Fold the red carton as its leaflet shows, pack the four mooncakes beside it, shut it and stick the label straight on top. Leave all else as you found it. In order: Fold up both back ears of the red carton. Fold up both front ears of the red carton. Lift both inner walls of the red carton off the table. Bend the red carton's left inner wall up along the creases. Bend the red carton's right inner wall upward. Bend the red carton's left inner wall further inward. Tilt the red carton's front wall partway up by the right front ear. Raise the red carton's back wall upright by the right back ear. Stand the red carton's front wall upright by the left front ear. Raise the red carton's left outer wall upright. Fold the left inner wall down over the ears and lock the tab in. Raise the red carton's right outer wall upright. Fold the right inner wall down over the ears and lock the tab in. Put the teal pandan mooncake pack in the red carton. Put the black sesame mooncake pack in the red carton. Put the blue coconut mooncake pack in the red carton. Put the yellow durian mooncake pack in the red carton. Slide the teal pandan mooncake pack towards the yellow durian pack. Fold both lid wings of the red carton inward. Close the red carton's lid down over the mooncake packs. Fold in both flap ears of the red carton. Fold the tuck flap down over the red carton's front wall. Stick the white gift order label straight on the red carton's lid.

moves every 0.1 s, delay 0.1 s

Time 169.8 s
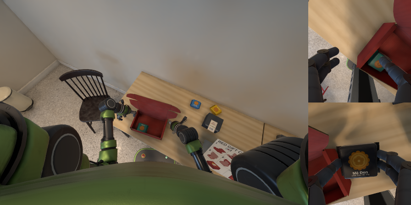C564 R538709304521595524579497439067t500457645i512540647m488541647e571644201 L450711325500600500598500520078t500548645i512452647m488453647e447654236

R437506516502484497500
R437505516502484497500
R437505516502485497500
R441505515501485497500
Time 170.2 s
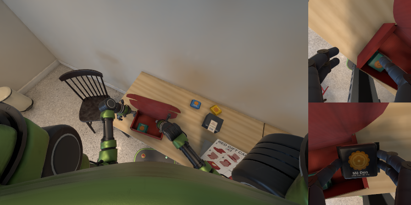C564 R517712310520593530589495455067t500457645i512540647m488541647e574650217 L451711324500600500598500520078t500548645i512452647m488453647e447654236

R459504510
R479501504500494500500
hold
hold
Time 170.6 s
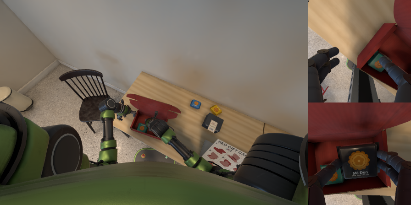C564 R501713314519592533594492467067t500457645i512540647m488541647e568654229 L451711324500600500598500520078t500548645i512452647m488453647e447654236

hold
hold
hold
R500500500
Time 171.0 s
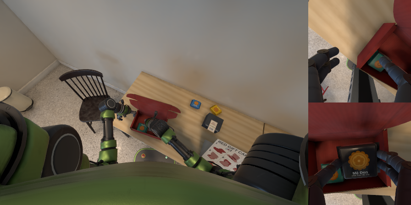C564 R501713314518593533594493468067t500457645i512540647m488541647e568654229 L450711324500600500598500520078t500548645i512452647m488453647e447654236

R501500500
hold
hold
hold
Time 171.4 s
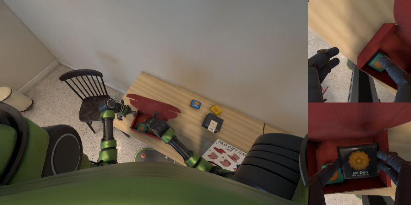C564 R501713314518593533594493468067t500457645i512540647m488541647e568654229 L451711324500600500598500520078t500548645i512452647m488453647e447654236

R502509503
R504520509
R505528513
R506530514
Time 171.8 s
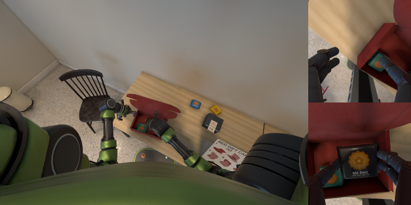C564 R502717316518593533594493468067t500457645i512540647m488541647e567654229 L451711324500600500598500520078t500548645i512452647m488453647e447654236

R505529512
R505527510
R503524507
R502523504
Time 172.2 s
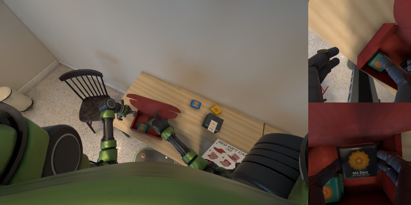C564 R504727320518593533594493468067t500457645i512540647m488541647e564654231 L451711324500600500598500520078t500548645i512452647m488453647e447654236

R501521503
R501520501
R501514500
hold
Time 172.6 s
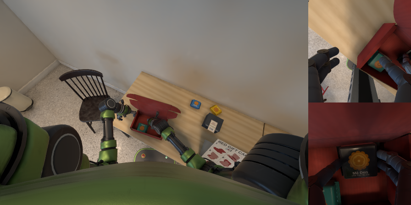C564 R504735322518593533594493468067t500457645i512540647m488541647e562655233 L451711324500600500598500520078t500548645i512452647m488453647e447654236

hold
hold
Rt500505500i500496499m500495499
Rt500502500i500499500m500498500
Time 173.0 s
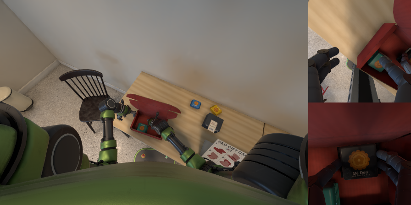C564 R504736322518593533594493468067t500457645i512540647m488541647e561655234 L451711324500600500598500520078t500548645i512452647m488453647e447654236

Rt500499500i500501500m500501500
Rt500498500i500502500m500502500
Rt500496500i500503500m500504500
Rt500496500i500504500m500505500
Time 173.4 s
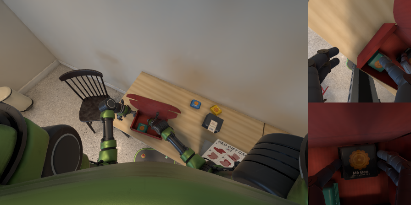C564 R504736322518593533594493468069t500456645i512542647m488543647e562655234 L451711324500600500598500520078t500548645i512452647m488453647e447654236

Ri500505500
hold
R500497499 L497499499
R500486498 L484499500
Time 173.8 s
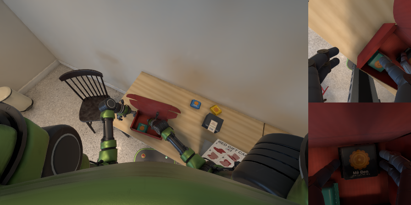C564 R504736322518593533594493468077t500452645i512546647m488547647e562655234 L451711324500600500598500520078t500548645i512452647m488453647e447654236

R499474495 L468499501
R498465492 L456500502
R497463488 L451500502
R495463486 L450499502
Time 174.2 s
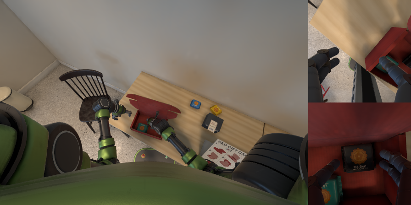C564 R503728320518593533595493468078t500452645i512547647m488547647e563655232 L440711325501600500598499520078t500548645i512452647m488453647e448655238

R495463484 L453499502
R493460487 L467499501
R492455492500501500500
R490448500
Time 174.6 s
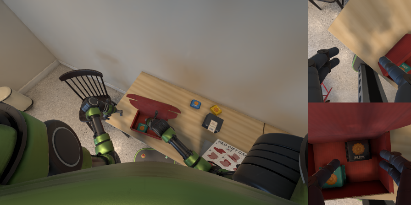C564 R502714316518593533595493468078t500452645i512547647m488547647e567654229 L426711326501600500598499520078t500548645i512452647m488453647e447655245

R489442506499502501500
R488439510499502501500
R487437511499503501500
R487437512499503501500
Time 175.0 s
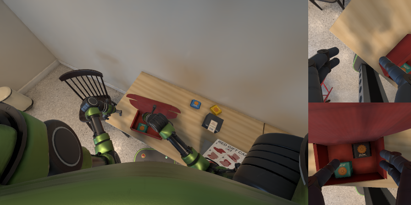C564 R497695318517593532594494466078t500452645i512547647m488547647e565654232 L425711326500600500598500520078t500548645i512452647m488453647e447655246

R487436512499503501500
R487437512498503501500
R488437512
R488437512499502501500
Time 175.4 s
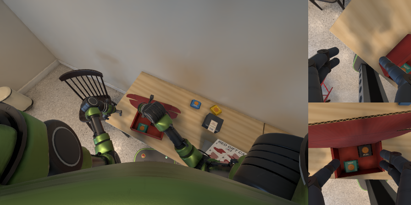C564 R493673322517594530593495463078t500452645i512547647m488547647e556655241 L425711326500600500598500520078t500548645i512452647m488453647e447655246

R488437512499502501500
R489439512499503501500
R492445512499503501500
R501458512
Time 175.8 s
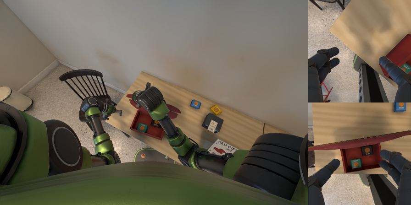C564 R489652326517594529592495461078t500452645i512547647m488547647e544654254 L425711326500600500598500520078t500548645i512452647m488453647e447655245

R511474513499502501500
R525495513498502501500 L501499499
R535512514
R544527515498501501500
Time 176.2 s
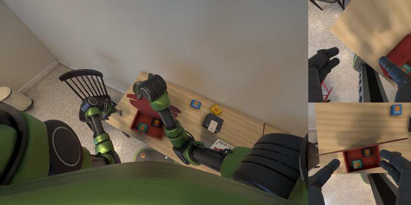C564 R493644331516595527591496459078t500452645i512547647m488547647e538651262 L425711326500600500598500520078t500548645i512452647m488453647e447655245

R548534515
R550538515499501502500
R550539515499501502500
R550539515
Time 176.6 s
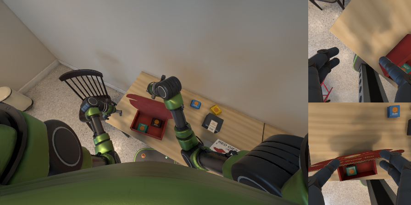C564 R509656337515596525591497458078t500452645i512547647m488547647e547654256 L425711326500600500598500520078t500548645i512452647m488453647e447655245

R550539516499501501500
R550539515499501501500
R551539515499501501500
R551538515499501501500
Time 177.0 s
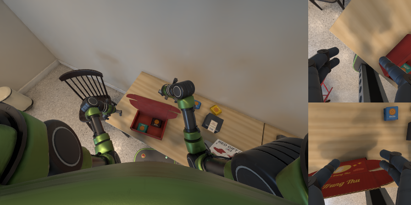C564 R526670343514596523590497457078t500452645i512547647m488547647e553655249 L425711326500600500598500520078t500548645i512452647m488453647e447655245

R550539515499501501500
R550538516499501501500
R550539516499501501500
R550538516499501501500
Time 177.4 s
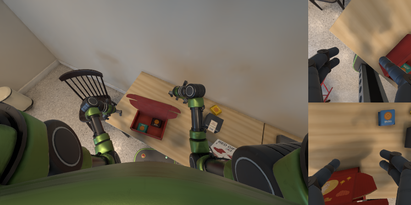C564 R543683348512597521590498456078t500452645i512547647m488547647e555655246 L425711326500600500598500520078t500548645i512452647m488453647e447655245

R550538515498501501500
R550538515
R550539515499500501500
R550539516499501501500
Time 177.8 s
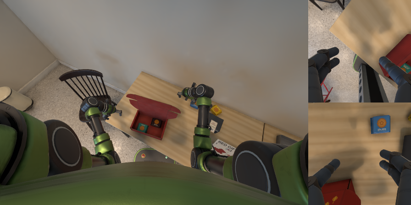C564 R560697354511598519589499455078t500452645i512547647m488547647e556655250 L425711326500600500598500520078t500548645i512452647m488453647e447655245

R549538515499501502500
R549538516499501501500
R550538515499501501500
R550538516499501501500
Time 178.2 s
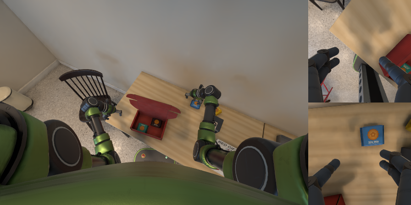C564 R577710359509598517589500455078t500452645i512547647m488547647e560654258 L425711326500600500598500520078t500548645i512452647m488453647e447655245

R547536514499501501500
R533524510
R517512504
hold
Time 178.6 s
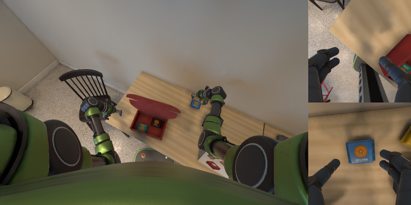C564 R591722364507598516589501454078t500452645i512547647m488547647e567650269 L425711326500600500598500520078t500548645i512452647m488453647e446655245

hold
hold
hold
hold
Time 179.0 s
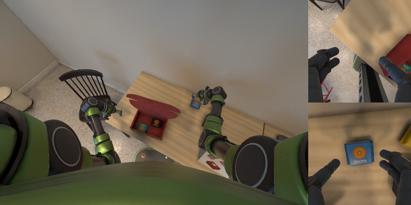C564 R592722364508598516589500454078t500452645i512547647m488547647e568650270 L425711326500600500598500520078t500548645i512452647m488453647e447655245

R499511500500499500500t500491500i500508500m500508500
R499522500500498500500i500509500m500509500
R499530499t500492500
R499530499500498500500
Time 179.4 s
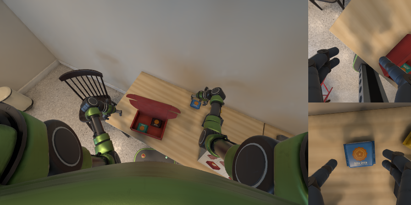C564 R592727364508598516589500455091t500445645i512553647m488554647e568650271 L425711326500600500598500520078t500548645i512452647m488453647e447655245

R500528499
R500524499
R500517498
hold
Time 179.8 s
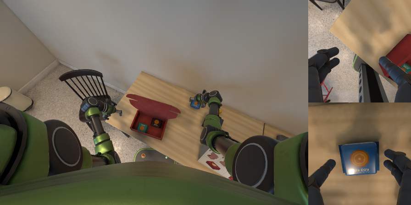C564 R592736364507598516590500456095t500443645i512555647m488556647e570648275 L425711326500600500598500520078t500548645i512452647m488453647e447655245

hold
hold
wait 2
Rt500504500i500497500m500497500
Rt500505500i500496500m500496500
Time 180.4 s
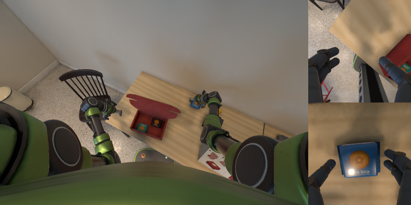C564 R592738364507598516590500456095t500443645i512555647m488556647e571648276 L425711326500600500598500520078t500548645i512452647m488453647e447655245

Rt500505500
Rt500505500i500496500m500496500
Rt500505500i500496500m500496500
Rt500505500i500496500m500496500
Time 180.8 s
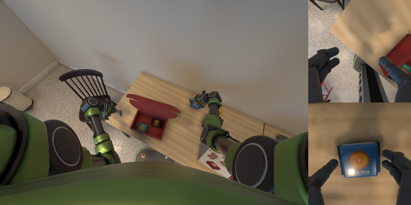C564 R592738364507598516590500456085t500449645i512551647m488551647e571648275 L425711326500600500598500520078t500548645i512452647m488453647e447655245

Rt500505500i500496500m500496500
Rt500505500i500496500m500496500
Rt500505500i500496500m500496500
Rt500505500i500495500m500496500
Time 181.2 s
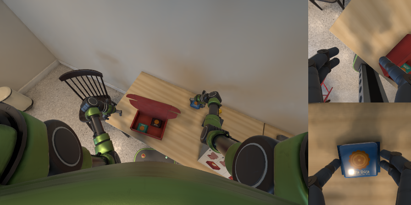C564 R592738364507598516590500456075t500455645i512547647m488547647e571648275 L425711326500600500598500520078t500548645i512452647m488453647e447655245

Rt500505500i500495500m500495500
Rt500505500i500495500m500495500
Rt500501500i500500499m500495500
Rt500502500i500499500m500499500
Rt500506500i500496500m500496500
Rt500508499i500495500m500495499
Ri500495500
Rm500494499
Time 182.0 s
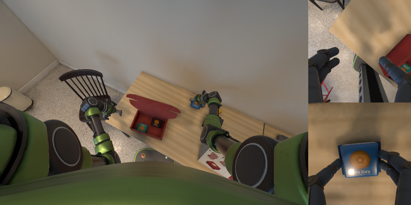C564 R592738364507598516590500456067t500460645i512543647m488544647e571648275 L425711326500600500598500520078t500548645i512452647m488453647e447655245

Ri500494500
Rm500493500
R499497499
R499485499
R497472499
R490461497
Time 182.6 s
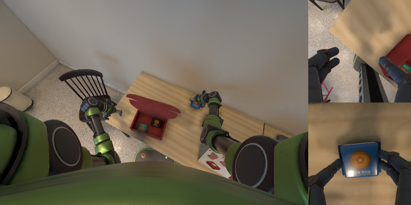C564 R591737364507598516590500456067t500460645i512543647m488544647e570648275 L425711326500600500598500520078t500548645i512452647m488453647e447655245

R481457494501500500500
R469456490502500500500
R460455487503500500500
R454455486503500500500
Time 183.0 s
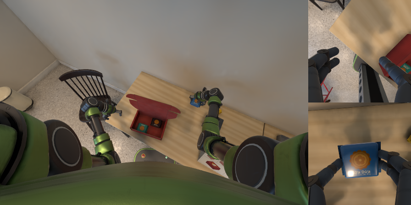C564 R586723363508598517590501456067t500460645i512543647m488544647e565651267 L425711326500600500598500520078t500548645i512452647m488453647e447655245

R452455485503499500500
R452455486504499500500
R453455485504499500500
R453455485
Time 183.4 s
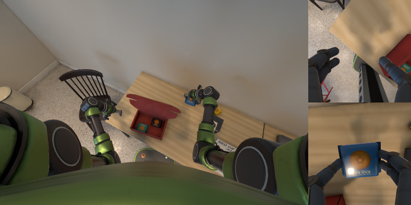C564 R570707358508598521590502457067t500460645i512543647m488544647e559654256 L425711326500600500598500520078t500548645i512452647m488453647e447655245

R453455485503500500500
R453455486503500500500
R453455485504499500500
R453455485504499501500
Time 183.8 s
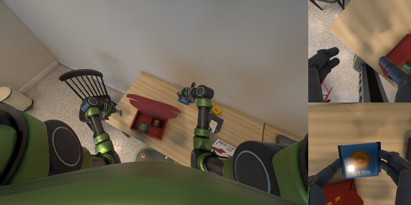C564 R554692354509597525590503457067t500460645i512543647m488544647e556655248 L425711326500600500598500520078t500548645i512452647m488453647e447655245

R452455485503499501500
R452455486503500501500
R453455486503500500500
R453455485503500500500
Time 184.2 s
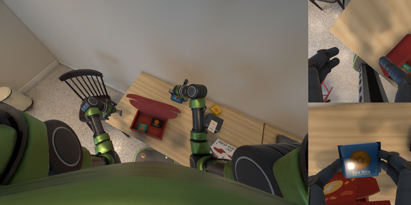C564 R538677349508595529591505458067t500460645i512543647m488544647e555655245 L425711326500600500598500520078t500548645i512452647m488453647e447655245

R453455485503499500500
R453456484503499500500
R454459483503499500500
R457468477
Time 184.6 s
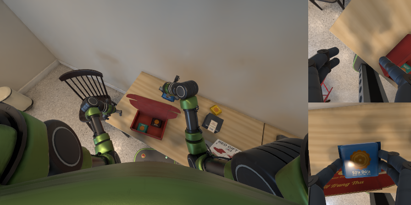C564 R521661344509594532591506458067t500460645i512543647m488544647e553655248 L425711326500600500598500520078t500548645i512452647m488453647e447655245

R460478470
R465494459
R469507452500501500500
R472519449499502500500
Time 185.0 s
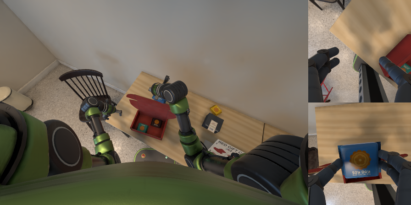C564 R507653335509594534591507459067t500460645i512543647m488544647e551655249 L425711326500600500598500520078t500548645i512452647m488453647e447655245

R474527452499503500500
R476537464500501500500
R478546478
R479554492501497500500
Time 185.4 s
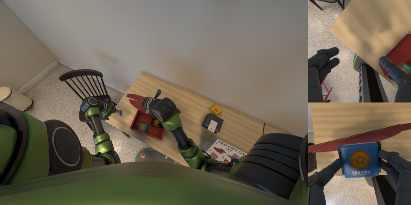C564 R497661320510594533590506456066t500460645i512543647m488544647e557655240 L425711326500600500598500520078t500548645i512452647m488453647e447655246

R479559499501496500500
R479561503501495501500
R480562504501495501500
R480562504502495501500
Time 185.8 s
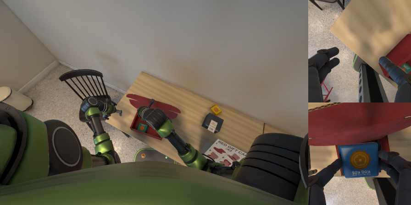C564 R490681318509593535591506460066t500460645i512543647m488544647e561655236 L425711326500600500598500520078t500548645i512452647m488453647e447655246

R480563504502495500500
R480563505502495500500
R481559505501495500500
R487541503
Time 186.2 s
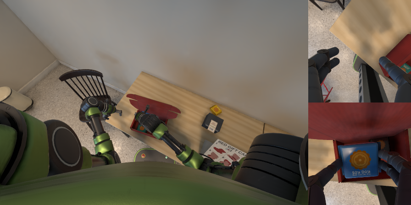C564 R483703320507593537593506465066t500460645i512543647m488544647e560655237 L425711326500600500598500520078t500548645i512452647m488453647e447655246

R493520501501498501500
hold
hold
hold
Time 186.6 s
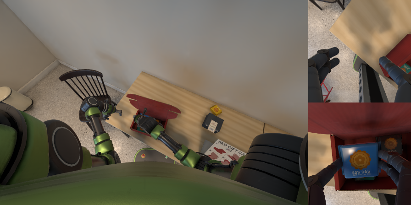C564 R479713321506592538594507468066t500460645i512543647m488544647e559655239 L425711326500600500598500520078t500548645i512452647m488453647e447655245

hold
hold
R502509504
R503520509
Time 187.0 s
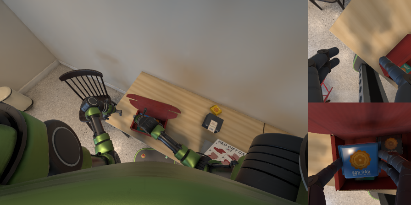C564 R479713321506592538595507468066t500460645i512543647m488544647e559655239 L425711326500600500598500520078t500548645i512452647m488453647e447655246

R505528513
R505529514
R505528513
R504527511
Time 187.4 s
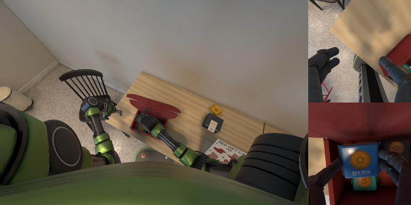C564 R481723326506592538595507468066t500460645i512543647m488544647e556655241 L425711326500600500598500520078t500548645i512452647m488453647e447655246

R503525507
R502523504
R502521502
R501519502
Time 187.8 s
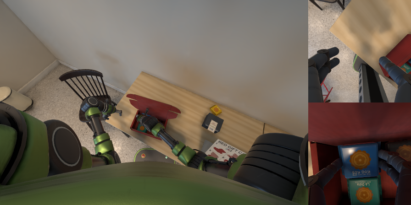C564 R482731329506592538595507468066t500460645i512543647m488544647e554655243 L425711326500600500598500520078t500548645i512452647m488453647e447655245

R501514501
hold
R501502499
hold
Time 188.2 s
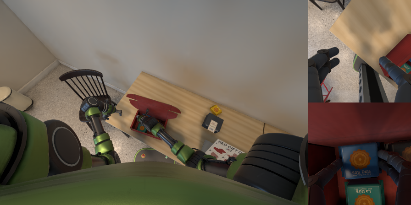C564 R482736329506592538595507468066t500460645i512542647m488544647e552655245 L425711326500600500598500520078t500548645i512452647m488453647e447655246

hold
Rt500503500i500497500m500497500
Rt500501500i500501500m500500501
Rt500499500i500502500m500502500
Rt500497500i500503500m500503500
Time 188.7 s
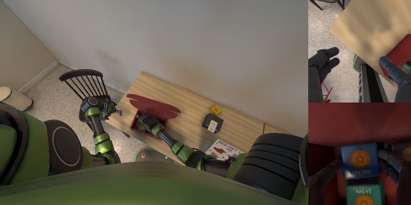C564 R482736329506592538595507468068t500459645i512543647m488544647e552655245 L425711326500600500598500520078t500548645i512452647m488453647e447655245

Rt500496500i500504500m500505500
Rt500496500
Ri500501500m500505500
hold
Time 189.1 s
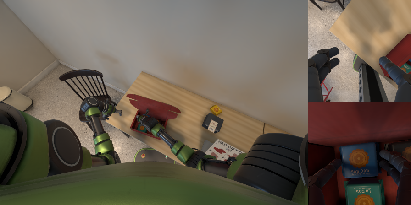C564 R482736329506592538595507468075t500455645i512547647m488547647e552655245 L425711326500600500598500520078t500548645i512452647m488453647e447655246

R500492498m500503500
R500480496
R499468493t500498500m500500499
R498463490m500497500
